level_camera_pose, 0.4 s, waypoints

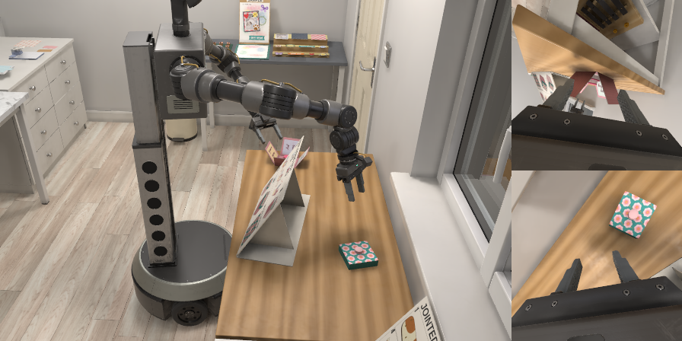R 347 951 1379, 27 95 -18, -64 3 -77, 56. L 76 1063 1981, 41 50 -76, 88 0 48, 80. Camera 1855, 0 53 85, 100 0 0
R587738595527595482436503423056 L519766745541550424588500548080

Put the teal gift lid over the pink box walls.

R584751566531593479444500417056
